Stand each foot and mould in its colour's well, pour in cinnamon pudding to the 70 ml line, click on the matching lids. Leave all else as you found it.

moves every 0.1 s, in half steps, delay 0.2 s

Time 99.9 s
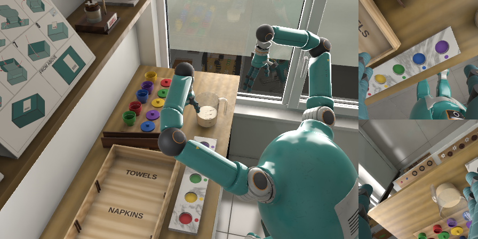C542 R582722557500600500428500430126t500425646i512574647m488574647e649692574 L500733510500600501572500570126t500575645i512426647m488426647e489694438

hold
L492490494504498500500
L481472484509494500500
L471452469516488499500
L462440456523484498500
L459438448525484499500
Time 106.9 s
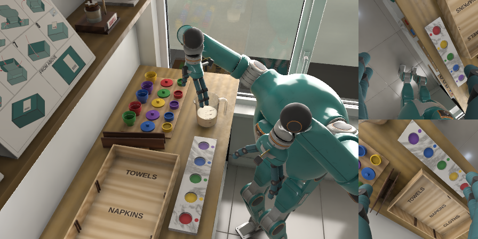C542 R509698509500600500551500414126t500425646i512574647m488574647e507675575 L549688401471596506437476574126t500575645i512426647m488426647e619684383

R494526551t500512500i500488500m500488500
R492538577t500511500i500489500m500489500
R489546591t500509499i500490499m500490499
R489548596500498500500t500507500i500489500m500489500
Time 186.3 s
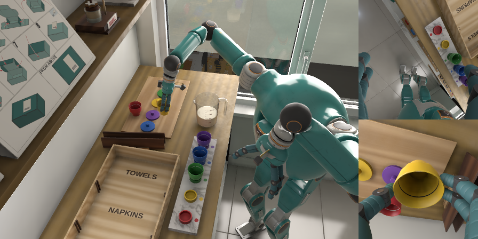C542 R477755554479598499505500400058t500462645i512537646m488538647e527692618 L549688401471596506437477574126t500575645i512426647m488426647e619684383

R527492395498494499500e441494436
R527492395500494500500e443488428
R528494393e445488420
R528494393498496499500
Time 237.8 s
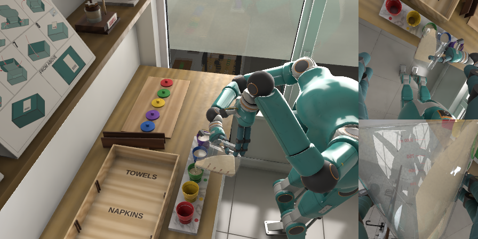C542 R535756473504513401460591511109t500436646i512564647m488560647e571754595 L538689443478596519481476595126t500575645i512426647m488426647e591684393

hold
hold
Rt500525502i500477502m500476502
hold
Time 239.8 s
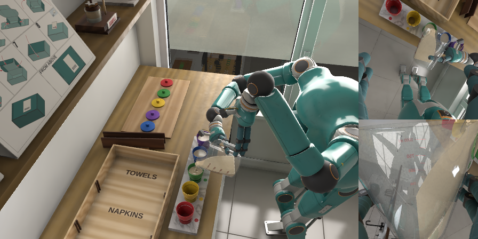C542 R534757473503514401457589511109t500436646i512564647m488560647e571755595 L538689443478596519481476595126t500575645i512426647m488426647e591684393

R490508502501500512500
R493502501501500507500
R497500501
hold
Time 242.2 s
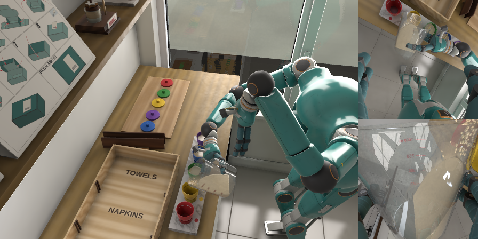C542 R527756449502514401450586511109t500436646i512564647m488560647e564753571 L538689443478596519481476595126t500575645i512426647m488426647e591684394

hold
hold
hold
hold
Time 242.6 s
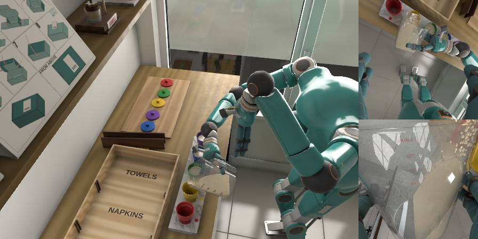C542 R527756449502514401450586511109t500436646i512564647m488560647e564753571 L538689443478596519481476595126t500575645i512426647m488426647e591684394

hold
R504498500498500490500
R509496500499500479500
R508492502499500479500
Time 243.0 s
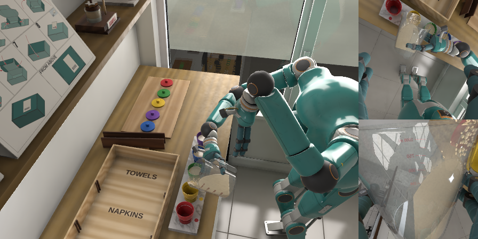C542 R527756449503514401455589511109t500436646i512564647m488560647e565753571 L538689443478596519481476595126t500575645i512426647m488426647e591684394

R504490502498500486500
R502494501
R500496500499500497500
R500496500499500497500
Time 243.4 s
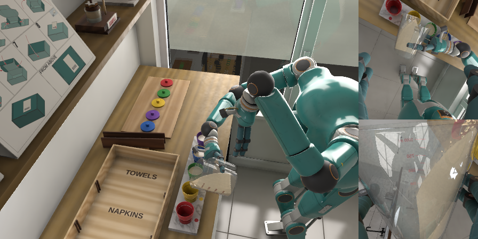C542 R528755449504513401463592511109t500436646i512564647m488560647e564753571 L538689443478596519481476595126t500575645i512426647m488426647e591684394

hold
hold
R499498502501500498500
hold
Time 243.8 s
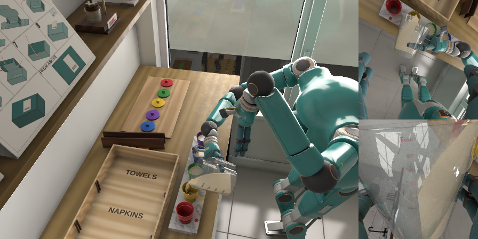C542 R528755449504513401464593510109t500436646i512564647m488560647e564752571 L538689443478596519481476595126t500575645i512426647m488426647e591684394

hold
R500498500499500497500
R500496500
hold
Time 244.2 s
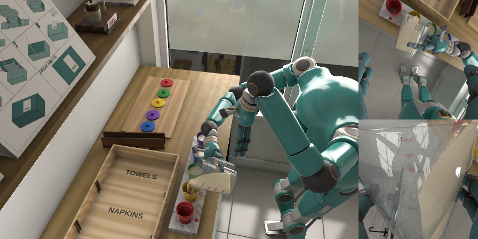C542 R528754449504513401465593511109t500436646i512564647m488560647e564752571 L538689443478596519481476595126t500575645i512426647m488426647e591684394

hold
R500498500
R500498500499500497500
hold
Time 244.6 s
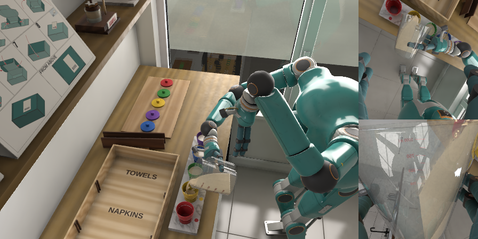C542 R528754449504513401466593510109t500436646i512564647m488560647e564752571 L538689443478596519481476595126t500575645i512426647m488426647e591684394

R500498500
hold
hold
hold
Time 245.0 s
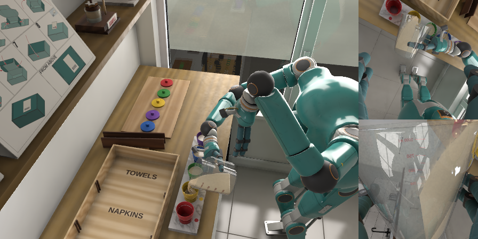C542 R528754449505512401467594510109t500436646i512564647m488560647e564752571 L538689443478596519481476595126t500575645i512426647m488426647e591684394

R500498500
hold
hold
hold
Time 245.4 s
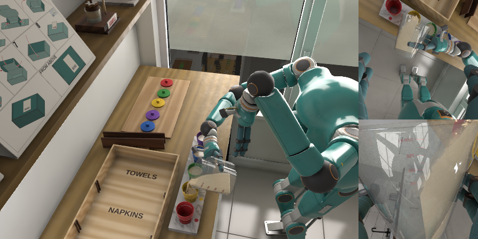C542 R528754449505512401467594510109t500436646i512564647m488560647e564752571 L538689443478596519481476595126t500575645i512426647m488426647e591684394

hold
hold
hold
hold
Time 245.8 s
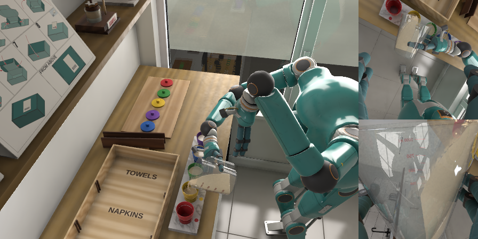C542 R528754449505512401467594510109t500436646i512564647m488560647e564752571 L538689443478596519481476595126t500575645i512426647m488426647e591684394

hold
hold
hold
hold
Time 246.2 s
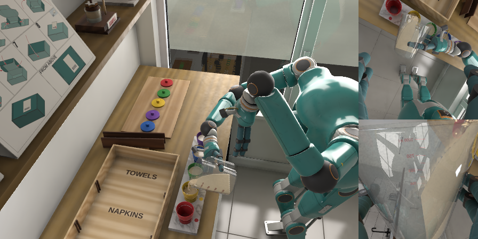C542 R528754449505512401467594510109t500436646i512564647m488560647e564752571 L538689443478596519481476595126t500575645i512426647m488426647e591684394

hold
hold
hold
hold
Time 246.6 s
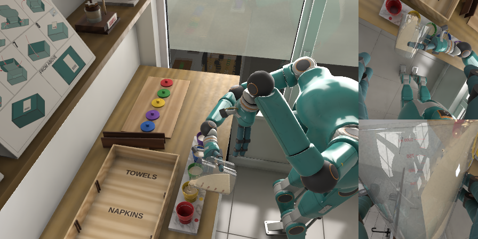C542 R528754449505512401467594510109t500436646i512564647m488560647e564752571 L538689443478596519481476595126t500575645i512426647m488426647e591684394

hold
hold
hold
hold
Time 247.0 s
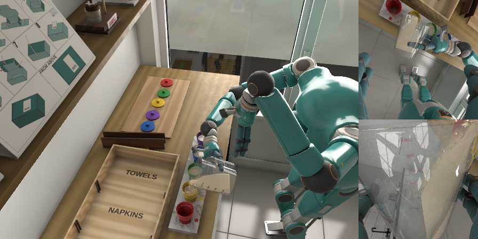C542 R528754449505512401467594510109t500436646i512564647m488560647e564752571 L538689443478596519481476595126t500575645i512426647m488426647e591684394

hold
hold
hold
hold
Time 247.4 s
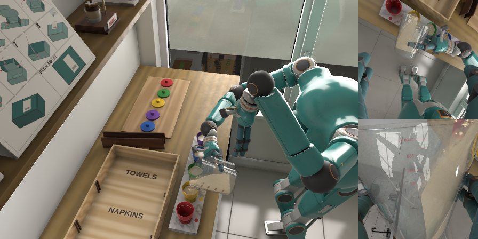C542 R528754449505512401467594510109t500436646i512564647m488560647e564752571 L538689443478596519481476595126t500575645i512426647m488426647e591684394

hold
hold
hold
hold
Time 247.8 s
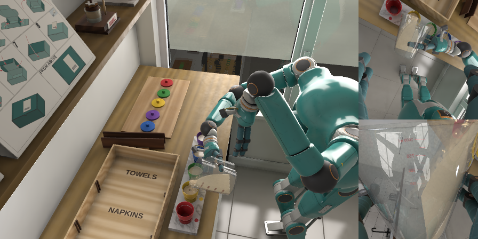C542 R528754449505512401467594510109t500436646i512564647m488560647e564752571 L538689443478596519481476595126t500575645i512426647m488426647e591684394

hold
hold
hold
hold
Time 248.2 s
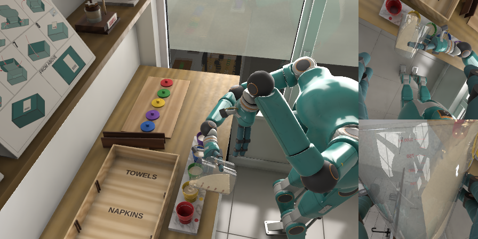C542 R528754449505512401467594510109t500436646i512564647m488560647e564752571 L538689443478596519481476595126t500575645i512426647m488426647e591684394

hold
hold
hold
hold
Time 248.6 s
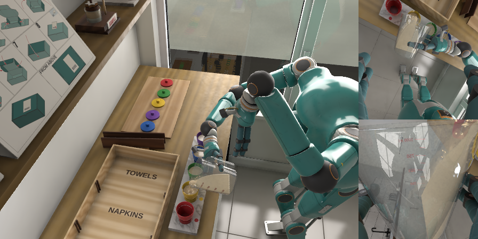C542 R528754449505512401467594510109t500436646i512564647m488560647e564752571 L538689443478596519481476595126t500575645i512426647m488426647e591684394

hold
hold
hold
hold
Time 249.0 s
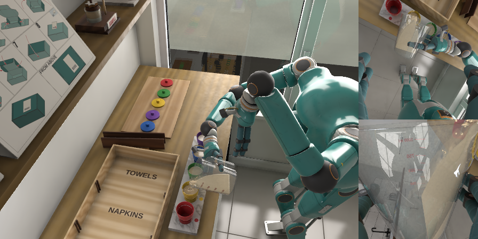C542 R528754449505512401467594510109t500436646i512564647m488560647e564752571 L538689443478596519481476595126t500575645i512426647m488426647e591684394

hold
R502500501501500503500
R502506501500500509500
R502512501502500514500
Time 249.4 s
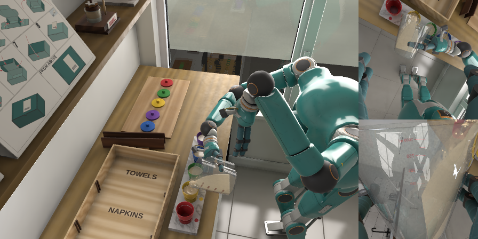C542 R528754449504513401465593510109t500436646i512564647m488560647e564752571 L538689443478596519481476595126t500575645i512426647m488426647e591684394

R497512501502500514500
R491506500501500512500
R493504501501500507500
R497500501
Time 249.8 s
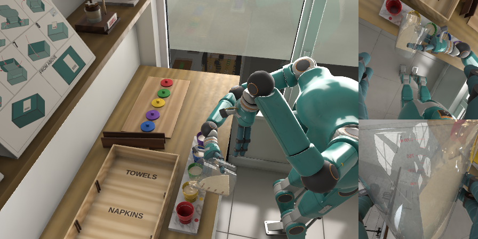C542 R527756449503514401457590511109t500436646i512564647m488560647e565753571 L538689443478596519481476595126t500575645i512426647m488426647e591684394

hold
hold
hold
hold
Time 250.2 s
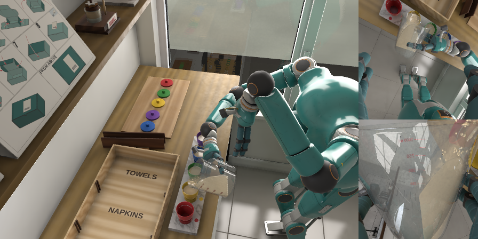C542 R527757449503514401456589511109t500436646i512564647m488560647e565753571 L538689443478596519481476595126t500575645i512426647m488426647e591684394

hold
hold
R497494489
R494490477
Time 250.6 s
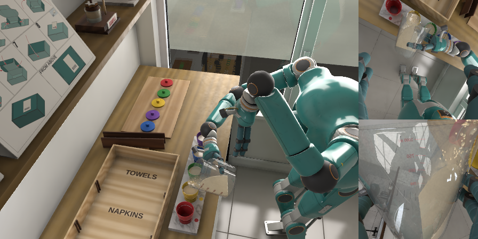C542 R526756449503514401456589511109t500436646i512564647m488560647e565753571 L538689443478596519481476595126t500575645i512426647m488426647e591684394

R492488462
R489488452
R486490443
R486498439
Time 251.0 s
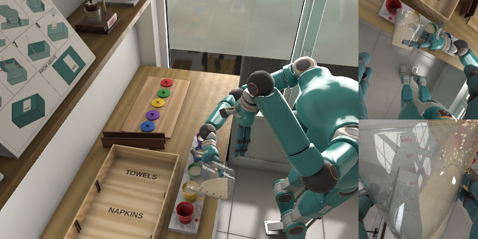C542 R524754440503514401456589511109t500436646i512564647m488560647e564751562 L538689443478596519481476595126t500575645i512426647m488426647e591684394

R485506441
R486508448
R492510460
R494508472
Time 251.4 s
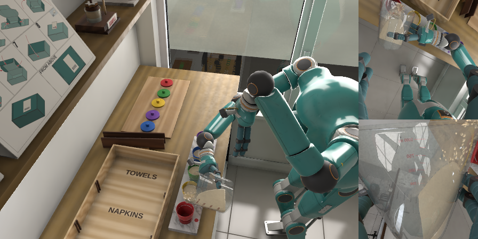C542 R521755428503514401456589511109t500436646i512564647m488560647e566749546 L538689443478596519481476595126t500575645i512426647m488426647e591684394

R497506487
R499500497
hold
hold
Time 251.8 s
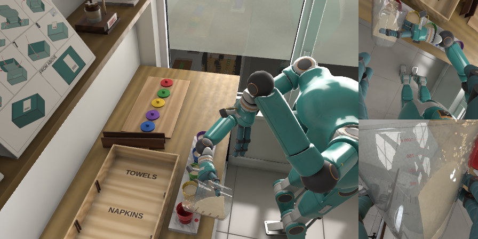C542 R521756425503514401456589511109t500436646i512564647m488560647e567748541 L538689443478596519481476595126t500575645i512426647m488426647e591684394

hold
hold
hold
hold
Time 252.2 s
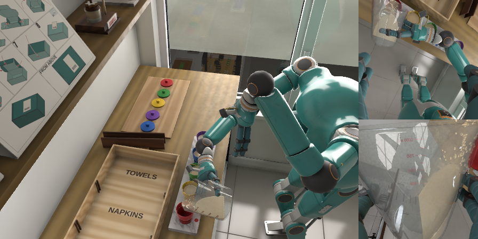C542 R521756425503514401456589511109t500436646i512564647m488560647e567748541 L538689443478596519481476595126t500575645i512426647m488426647e591684394

hold
R502490501497500487500
R503482499498500477500
R500482500498500477500
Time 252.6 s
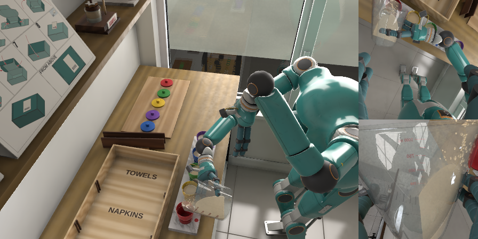C542 R521755425504513401462592510109t500436646i512564647m488560647e567748541 L538689443478596519481476595126t500575645i512426647m488426647e591684394

R499486502499500484500
R499492502498500490500
R500494500500500496500
R500498500e497490501
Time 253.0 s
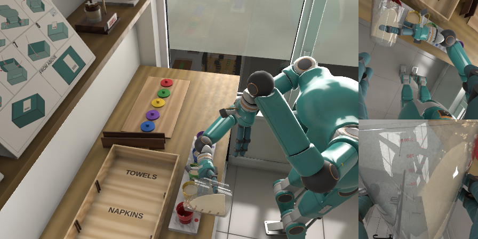C542 R521753425505512401471595510109t500436646i512564647m488560647e566746541 L538689443478596519481476595126t500575645i512426647m488426647e591684394

R500498500499500497500e497492501
R497496501
hold
R500496500501500498500
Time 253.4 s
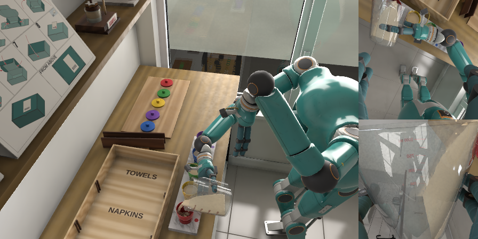C542 R520753425505512401473596510109t500436646i512564647m488560647e566745541 L538689443478596519481476595126t500575645i512426647m488426647e591684394

R500498500
R500496500499500497500
hold
hold
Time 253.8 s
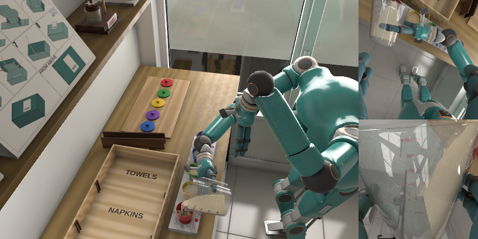C542 R520752425506512401475596510109t500436646i512564647m488560647e566744540 L538689443478596519481476595126t500575645i512426647m488426647e591684394

R498498499499500497500
Rt500526502m500477501
hold
R499498502501500498500
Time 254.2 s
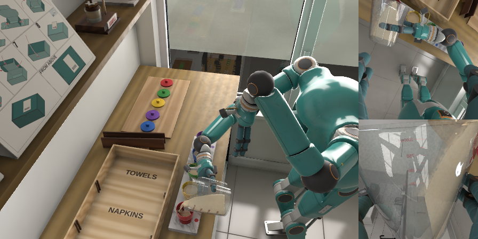C542 R520752425506511401476597510109t500436646i512564647m488560647e566744540 L538689443478596519481476595126t500575645i512426647m488426647e591684394

R499496502
hold
hold
hold
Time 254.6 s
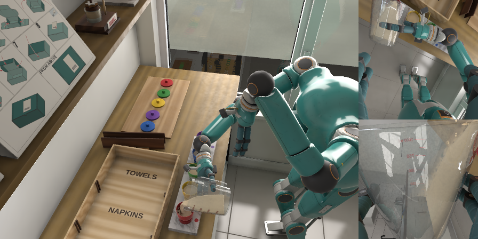C542 R520751425506512401477597510109t500436646i512564647m488560647e566744540 L538689443478596519481476595126t500575645i512426647m488426647e591684394

hold
hold
hold
hold
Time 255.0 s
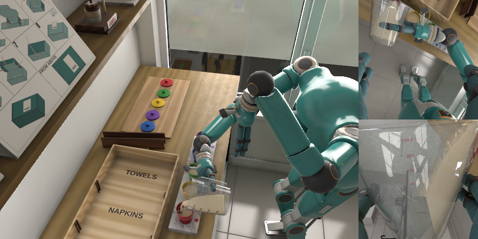C542 R520751425506512401477597510109t500436646i512564647m488560647e566744540 L538689443478596519481476595126t500575645i512426647m488426647e591684394

hold
hold
hold
hold
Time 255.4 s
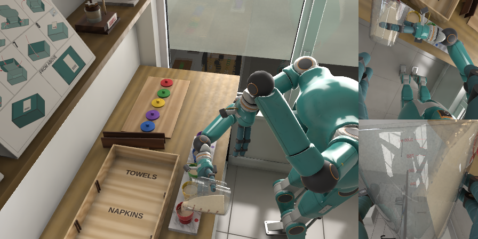C542 R520751425506512401477597510109t500436646i512564647m488560647e566744540 L538689443478596519481476595126t500575645i512426647m488426647e591684394

hold
hold
hold
hold
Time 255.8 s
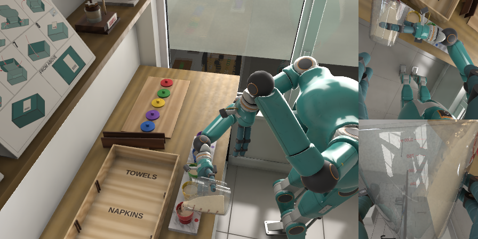C542 R520751425506512401477597510109t500436646i512564647m488560647e566744540 L538689443478596519481476595126t500575645i512426647m488426647e591684394

hold
hold
hold
hold
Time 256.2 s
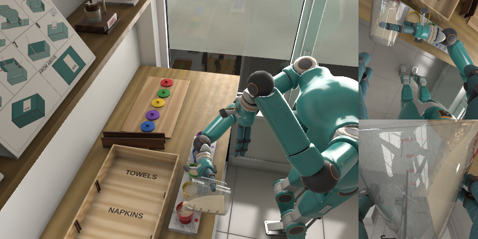C542 R520751425506512401477597510109t500436646i512564647m488560647e566744540 L538689443478596519481476595126t500575645i512426647m488426647e591684394

hold
hold
hold
hold
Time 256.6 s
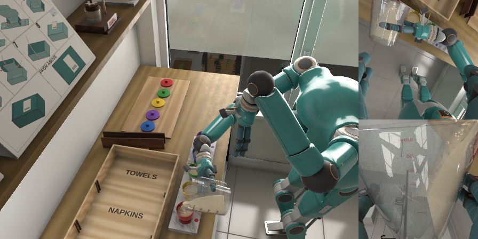C542 R520751425506512401477597510109t500436646i512564647m488560647e566744540 L538689443478596519481476595126t500575645i512426647m488426647e591684394

hold
hold
hold
hold
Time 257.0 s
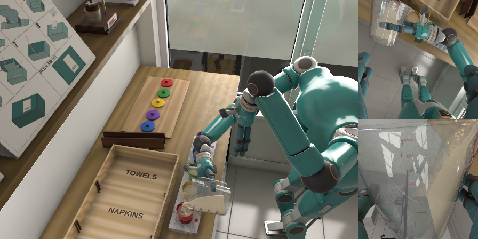C542 R520751425506512401477597510109t500436646i512564647m488560647e566744540 L538689443478596519481476595126t500575645i512426647m488426647e591684394

hold
hold
hold
hold
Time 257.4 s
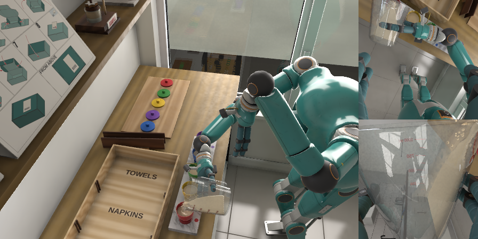C542 R520751425506512401477597510109t500436646i512564647m488560647e566744540 L538689443478596519481476595126t500575645i512426647m488426647e591684394

hold
hold
R502502501499500502500
R504508500501500512500
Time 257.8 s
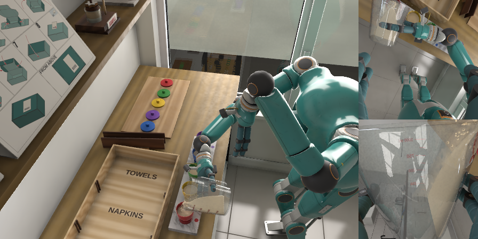C542 R520751425506512401477597510109t500436646i512564647m488560647e566744540 L538689443478596519481476595126t500575645i512426647m488426647e591684394

R507514499501500521500
R504516500501500521500
R497514501501500516500
hold
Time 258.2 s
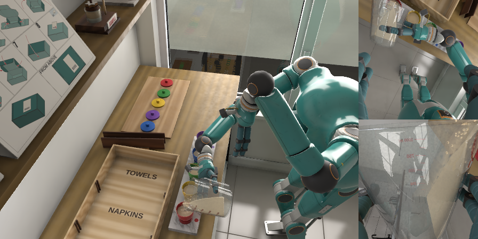C542 R521754425504513401465593510109t500436646i512564647m488560647e566746541 L538689443478596519481476595126t500575645i512426647m488426647e591684394

hold
R500498500500500500500
hold
hold
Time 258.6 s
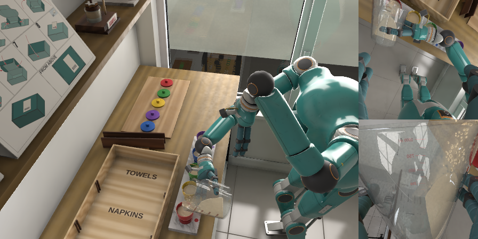C542 R520755425504513401462592511109t500436646i512564647m488560647e567746541 L538689443478596519481476595126t500575645i512426647m488426647e591684394

hold
hold
hold
hold
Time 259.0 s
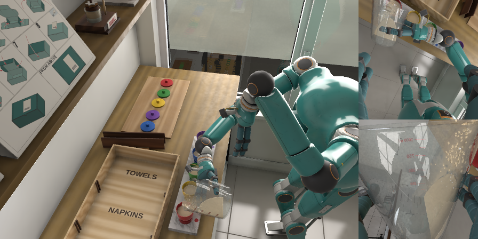C542 R520755425504513401462592511109t500436646i512564647m488560647e566746541 L538689443478596519481476595126t500575645i512426647m488426647e591684394

hold
hold
hold
hold
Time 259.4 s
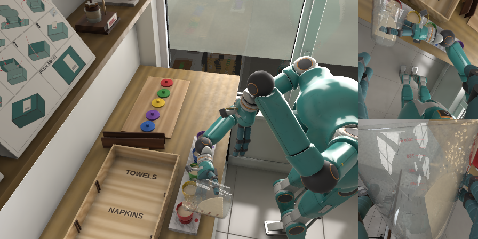C542 R520755425504513401462592511109t500436646i512564647m488560647e566746541 L538689443478596519481476595126t500575645i512426647m488426647e591684394

hold
hold
hold
hold
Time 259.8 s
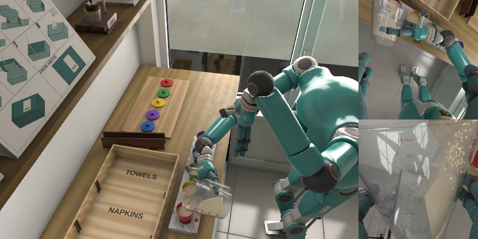C542 R520755425504513401462592511109t500436646i512564647m488560647e566746541 L538689443478596519481476595126t500575645i512426647m488426647e591684394

hold
R501486512501500507500
R502472526502500514500
R501462546502500523500
